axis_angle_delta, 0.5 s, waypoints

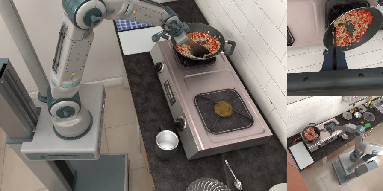R 543 319 327, 45 39 -81, -37 90 23, 4. Base. Camera 353 -588 1100, 0 61 -79, 100 -1 -1

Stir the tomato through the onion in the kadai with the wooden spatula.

position: -3.5 7.8 2.7; rotation: -0.80 -0.38 0.47 6.1; gripper: 0.0
base: 0.0 0.0 0.0
